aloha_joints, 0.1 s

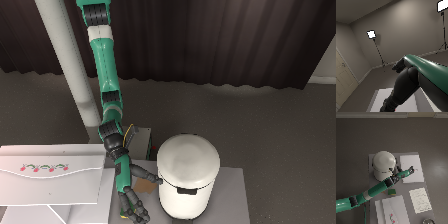R joints 72 33 89 15 -55 45, 434 -746 415, 77 -27 -58, -21 -96 17, 119, tips 21 -14 152, 30 130 154, 6 130 155. Camera 514 -1057 1164, -6 68 -73, 100 9 0
[1.248, 0.582, 1.553, 0.262, -0.959, 0.785, 1.00, 0.021, -0.014, 0.152, 0.030, 0.130, 0.154, 0.006, 0.130, 0.155]

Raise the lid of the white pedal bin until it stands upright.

[1.282, 0.600, 1.430, 0.308, -0.858, 0.734, 1.00, 0.021, -0.014, 0.152, 0.030, 0.130, 0.154, 0.006, 0.130, 0.155]
